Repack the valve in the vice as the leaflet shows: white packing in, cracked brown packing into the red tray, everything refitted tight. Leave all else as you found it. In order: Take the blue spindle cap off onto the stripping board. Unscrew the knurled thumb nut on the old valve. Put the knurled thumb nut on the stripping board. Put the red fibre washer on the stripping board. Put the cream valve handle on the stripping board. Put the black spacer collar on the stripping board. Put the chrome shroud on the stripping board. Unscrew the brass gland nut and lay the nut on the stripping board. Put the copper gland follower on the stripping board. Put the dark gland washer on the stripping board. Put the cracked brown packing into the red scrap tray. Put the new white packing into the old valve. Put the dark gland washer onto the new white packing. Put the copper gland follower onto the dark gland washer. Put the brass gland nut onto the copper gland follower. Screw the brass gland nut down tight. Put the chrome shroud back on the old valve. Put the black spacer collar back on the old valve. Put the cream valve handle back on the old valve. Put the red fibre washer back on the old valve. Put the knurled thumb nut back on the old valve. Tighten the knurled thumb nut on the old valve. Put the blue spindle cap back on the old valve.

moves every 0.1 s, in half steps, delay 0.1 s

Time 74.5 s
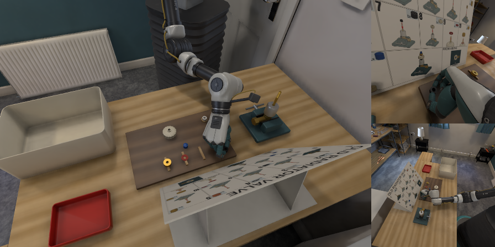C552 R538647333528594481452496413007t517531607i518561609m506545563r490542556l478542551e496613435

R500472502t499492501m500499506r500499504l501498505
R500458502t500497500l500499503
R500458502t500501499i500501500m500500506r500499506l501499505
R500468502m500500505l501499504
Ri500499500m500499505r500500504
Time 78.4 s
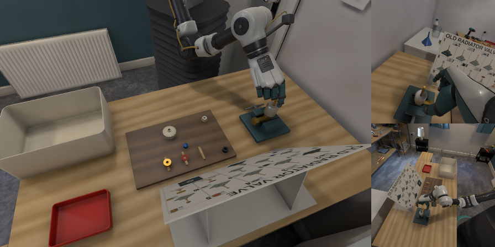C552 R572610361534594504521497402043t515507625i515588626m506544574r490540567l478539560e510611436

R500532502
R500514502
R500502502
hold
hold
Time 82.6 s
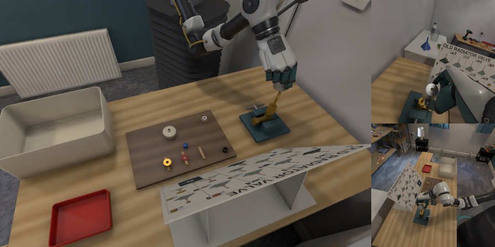C552 R574594361534594503517496402022t515520624i515569625m506545563r490543556l478541551e518604433

R398554494500536500500
R398554494500538500500
R396556494500538502500
R398554492500538502500
R398556492500538500500
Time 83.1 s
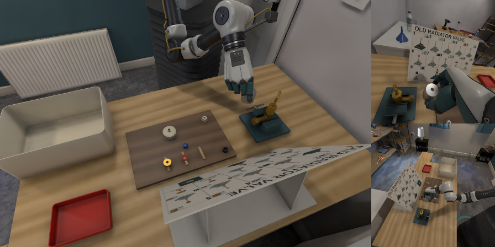C552 R550606359534594492487496401022t515520624i515569625m506545563r490543556l478541551e495613434

R400556492500538500500
R400554494500538500500
R400554494500538502500
R400552494500538502500
R406552493500536500500
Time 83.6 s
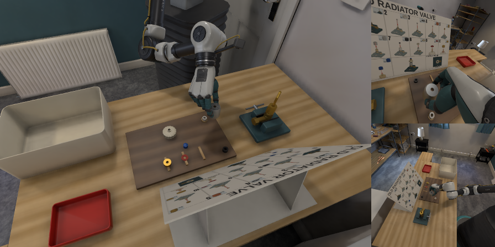C552 R524621356530594482456497410022t515520624i515569625m506545563r490543556l478541551e468613437

R424554493500528500500
R450554496500518500500
R476544499500510502500
R492532502
R500516502
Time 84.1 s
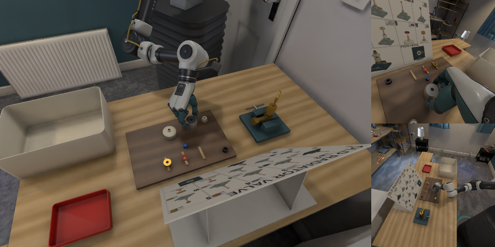C552 R508634354525594476439497421022t515520624i515569625m506545563r490543556l478541551e454609440

R500504502500500500500
R500496502
hold
hold
R500504502
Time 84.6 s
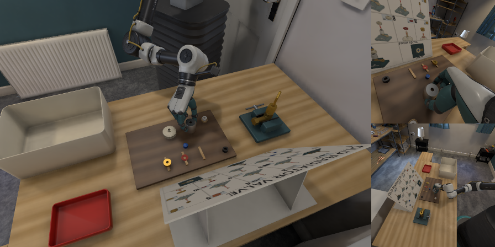C552 R508637354525594476438497421022t515520624i515569625m506545563r490543556l478541551e454611441

R500510500
R500514502
R500510502
R500506502
R500502502
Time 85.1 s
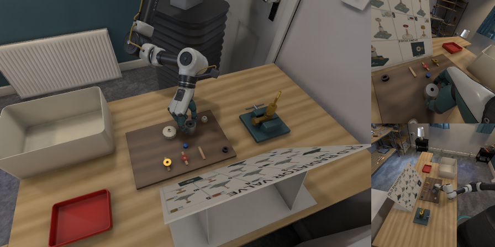C552 R507639354525594476438497421022t515520624i515569625m506545563r490543556l478541551e455612442

hold
R502498502
hold
hold
hold
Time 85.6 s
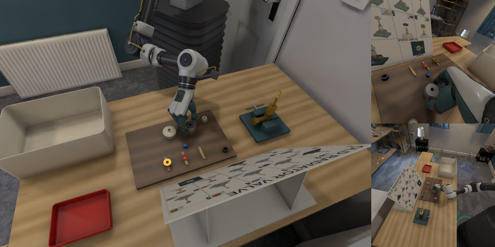C552 R507640354525594476438497421022t515520624i515569625m506545563r490543556l478541551e455612443

hold
hold
hold
R502498500
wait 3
R500498502500502500500t501508499i501492499
R500498502500504500500t500499500i500499500
Rt500498500i500502500
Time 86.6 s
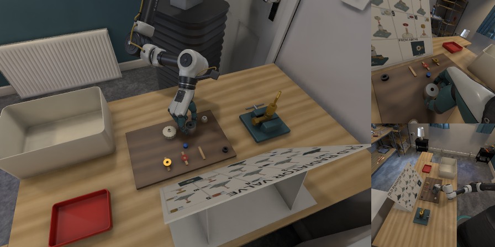C552 R508640354525594476438497422022t516520624i515569626m506545563r490543556l478541551e456612442

R502496502t500496500i500504500
R502486502t500490500i500512500m500499503r500499502l500499501
R502470502t500491500i500511500m500499506r500497503l501497503
R502446502t500496500r500499505l501498505
R508430504t500501500m500500506r500499504
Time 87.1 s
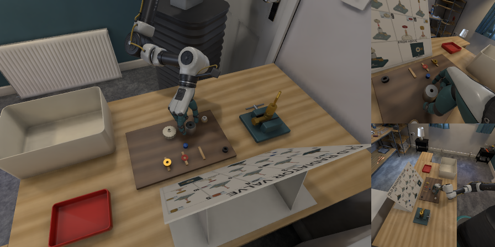C552 R508637354524594476437497422038t515510624i515581626m506544567r490541558l478539553e456612442

R536424509500494500500m500500505
R568428512500488500500m500499505r500500502l500500502
R595438515500484500500r500500502
R607442516500480500500r500500502l500500502
R609446518500478500500r500500502
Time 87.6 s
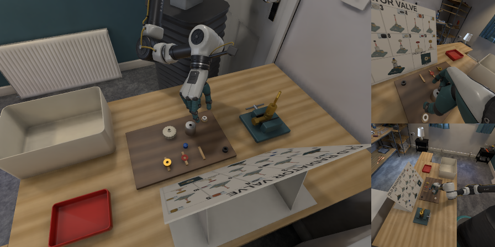C552 R521621356526594478443497418036t515512624i515582626m506543574r490541563l478539557e468614438

R607446518500478500500r500500502l501500502
R607446518498480500500r500500502
R609444520498480500500
R607446520500480500500r500499501
R607446518500480500500
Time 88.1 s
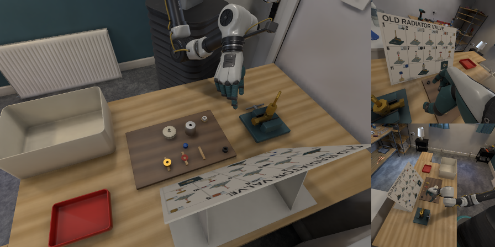C552 R548608360530594483459496409036t515512624i515582626m506543574r490541566l479539560e503616440

R607448518500480500500
R603458518500480498500
R577502515500486498500
R542552508
R514580505498498500500
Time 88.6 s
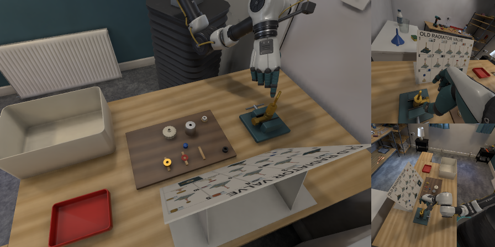C552 R571602364532594488473497404036t515512624i515582626m506543574r490540566l479539560e526608443

R504574502
R500554504
R500536504
R500518504
hold
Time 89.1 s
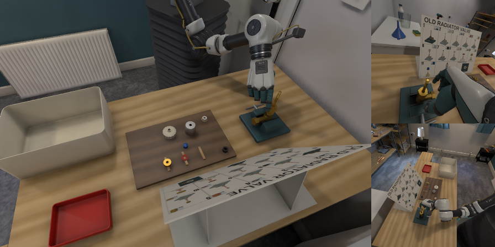C552 R572617364532594487473496404036t515512624i515582626m506543574r490540566l479539560e522614449

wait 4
R498494502
hold
hold
hold
R510502502500498500500t500505500i500496500
R520508497500494500500
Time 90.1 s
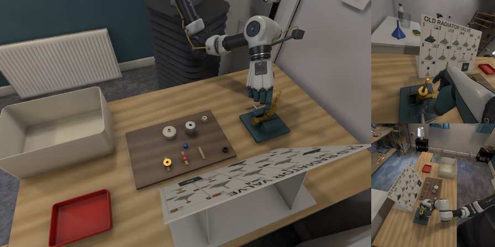C552 R572618364532594487473496404036t515512624i515582626m506543574r490540566l479539560e522614450

R526518497500492500500i500495500
R522522495500492500500t500504500i500495500
R516520499i500494500
R508514500500496500500t500504500i500494500
Rt500504500i500494500
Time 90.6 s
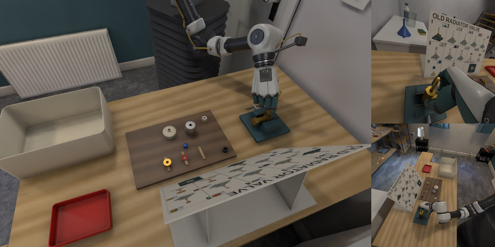C552 R577623362532594489478497402025t516518624i515574626m506543574r490540566l479539560e523613450

Rt500504500i500494500
Rt499504500i500494500
Rt499504500i500494500
Rt499505500i500494500
Rt500505500
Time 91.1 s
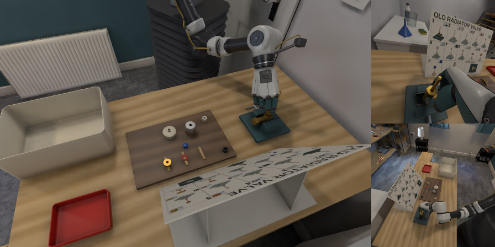C552 R577624362533594490479497402015t515524625i515565626m506543574r490540566l479539560e523614450

Rt500501500
Rt501512497i502486496m500500499r500500499l500501499
Rt502523492i504475490m500500497r500500497l500500498
Rt503531488i506468485l501500497
Rm500500497r500500497l501500497
Rt503531488i506468485m500500497r500500497
Rm500500497r500500497l500500498
R500496504500498498500m500500497r500500497l500500498
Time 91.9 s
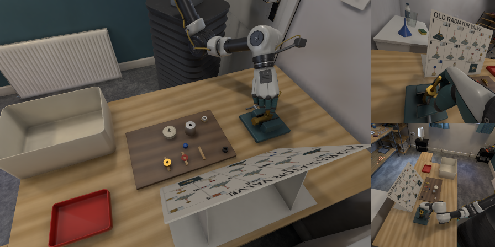C552 R577624362532594490479497402011t515527624i516563626m507544569r490540562l479539556e523614450

R500496502500486498500
R500496500500470500500m500500497r500501497l500501498
R500496500498454500500
R500496498498442500500m500500497l500501498
R500496498500436500500
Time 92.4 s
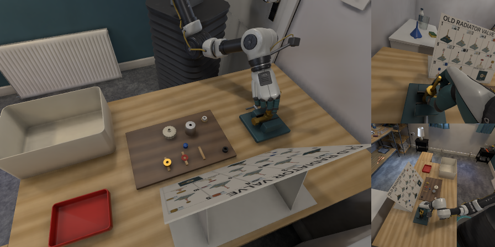C552 R577624362534594497501496400010t515528624i516563626m507544565r490540558l479540553e518615447

R500496498500436500500m500501498r499501499l500501499
R500496498500436500500
R500496498500436500500
R500496500500440500500t504531488r500502499l500501499
R500496500500448498500
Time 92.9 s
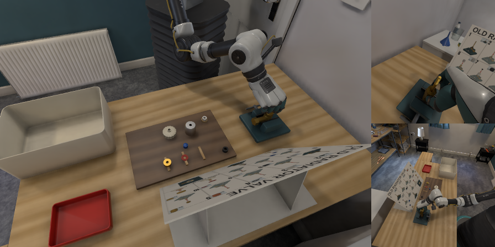C552 R578624362530594515553497415011t515527624i516563626m507545563r490541557l478541551e507612436

R500496500500468498500
hold
R500494504500498500500
hold
hold
R498496502500502500500t501516495i502483494
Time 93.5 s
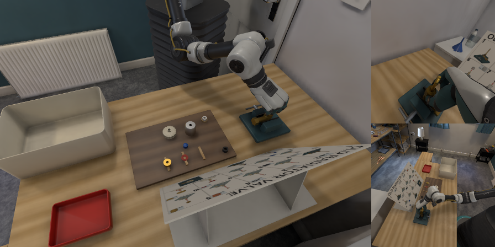C552 R578624362528594521568496427011t516527624i516563626m507545563r490543556l478542551e504608430

R498496502500504500500t501500500i500500501
Rt500498500i500502500
R498496504500504500500t500496500i500504500
R498496502504514494500t500491500i500510499m500500502r500499502l500499501
R498496502508526490500t500493500i500510499m500500506r500497503l501497503
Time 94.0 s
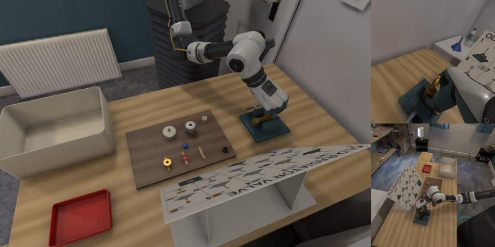C552 R577623362529594520566496425017t516524624i516567626m507545563r490543556l478542551e504608431

R496498504508544490500t499497500i499506499m500498507r500498506l500499504
R498496508504556496500t499501500i499500500m500499507r500499504l500499503
R500496510500560500500m500500505l501499506
R502492508500554500500r500500502
R500496504500534500500m499500502r500500502
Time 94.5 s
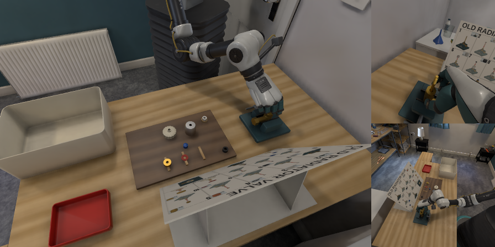C552 R577623362540591509531496405024t515520624i515574626m507543573r490540562l479539557e506614438

Rr500500502
Rm500500501r500500502
R500496502r500500502
Rr500500502
hold
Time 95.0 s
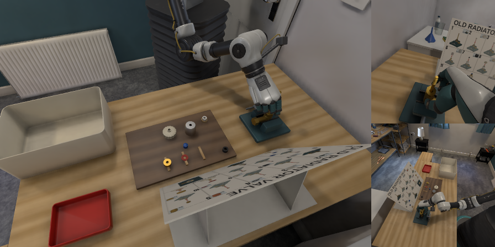C552 R577623362541591506521497402023t515520624i515573626m506543574r490540565l479539559e509615442

R500496504
R500498504
hold
hold
hold
R484496513t500504500i500496500
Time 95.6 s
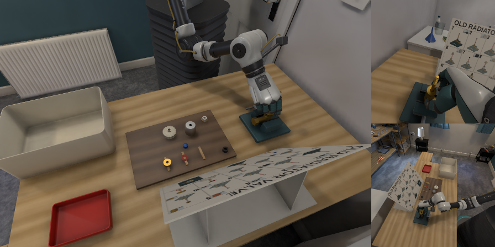C552 R577623362541591506521497402023t515520624i515573626m507543574r490540566l479539559e509615442

R475496521t500508499i501491498m500500499r500500499
R489496514t500503500i500497500m499500500r500499500
R516496503t501510498i502488497m500500499r500500499l500500499
R534496509500500500500t502518495i503477494m500500497r500500497l500500498
R537496515t500497501i500498500m500500501r500500501l500500501
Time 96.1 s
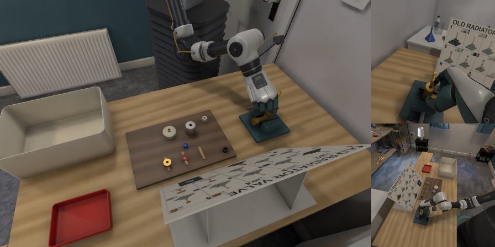C552 R576623363540591505521497402012t516529623i515570625m506543573r490540565l479539559e507616443

R532494499l500500501
R521494473t500490502r500500502
R499494472t499496500
R480496489t500499500
R464498493i500501500
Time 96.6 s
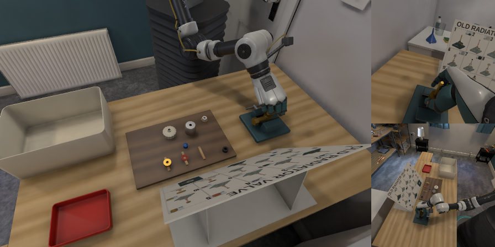C552 R581623361541591506521497402020t516521625i515569626m506543574r490540566l479539559e513613441

R462496489t498503500
R470496509t497505499
R483496535t497508499i500499500
R505496536t498506499i500499500
R525496517t500501500
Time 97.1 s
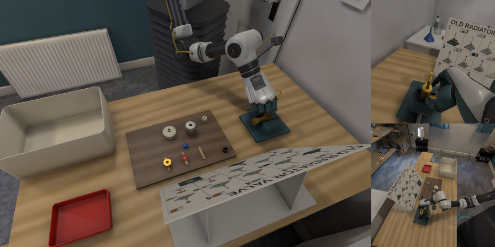C552 R574623363541591505521496402017t515525624i515570626m506543574r490540566l479539559e505616442

R536496511t500499500
R536496513t501498500
R530496495i501496499
R519494469i501495499
R499492470
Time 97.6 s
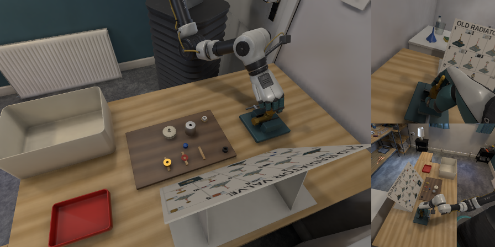C552 R580623363540591505520497402017t515524624i515570625m506543573r490540566l479539559e512615444

R480496489i499500500m500501501
R464498493
R462496489t497504499
R468496509
R479496535t496508499
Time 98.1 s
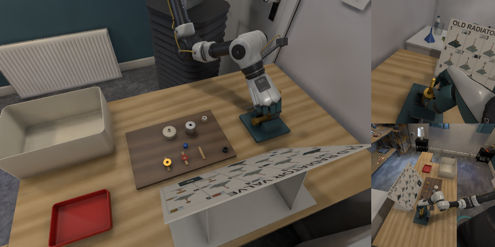C552 R576623360541591505521497402023t517519625i515569625m506544574r490540566l479539559e508614440

R503498534
R525496515t500501500
R536496511t501498500
R537496515i501498500
R530496495i502496500
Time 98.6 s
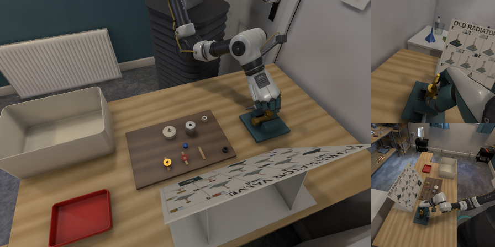C552 R578623364541591505520496402019t515525624i514573626m506544575r490540566l479539559e509616444

R519494467
R499494470i500497500m500500501
R480498489i499500500
R464498493t499502500
R460496489t497503500
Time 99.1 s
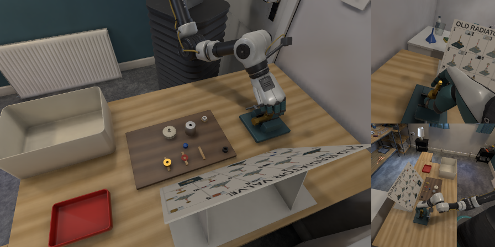C552 R579623361541591506521497402020t518521624i515569626m506544574r490540566l479539559e512614441

R466496509t496505500
R479496535t496508500
R505496534t498506500
R527496517t500501500
R536496511t501499500
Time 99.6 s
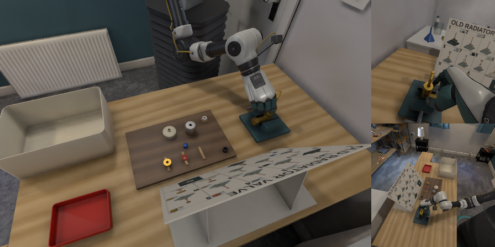C552 R575623364540591505520496402017t514526625i514571626m506544574r490540566l479539559e506617443

R535496515
R528496495i501496499
R519496467
R499494470
R480496489
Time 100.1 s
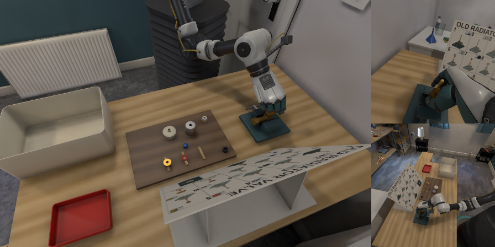C552 R581623361541591506521497402018t515523625i515569625m506543574r490540566l479539559e513614443

R462496493i500501500
R462496489t498503499
R468496509t497504498
R481496535t497507498
R503496534t498506498
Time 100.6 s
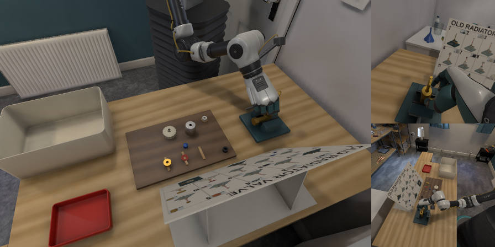C552 R574623361541591505521496402019t515523624i515570625m506543574r490540566l479539559e507615440

R525496515t500501500
R536496511t501499501
R537498515i501497500
R528496495i500496500
R517494467i500495500
